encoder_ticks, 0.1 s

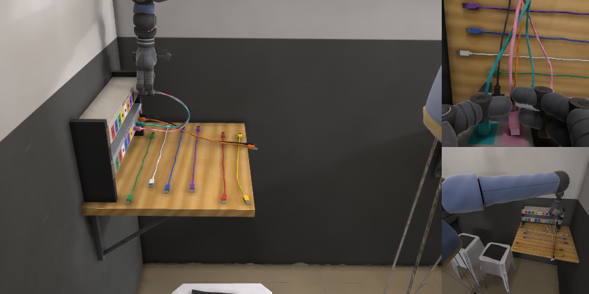R joints 89 53 -106 50 -74 10 -1, 864 -753 1060, 4 0 -100, 0 100 0, 3, tips 0 -16 159, 15 5 160, -15 14 161. Torso joints 932. Base. Camera 593 594 1557, 0 -88 -47, -100 -1 1
3058,2654,839,2619,1211,2166,2033,3,0,-16,159,15,5,160,-15,14,161,932,0,0,2048

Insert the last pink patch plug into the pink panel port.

3056,2653,839,2618,1216,2160,2039,0,0,-12,157,15,2,159,-15,10,159,932,0,0,2048
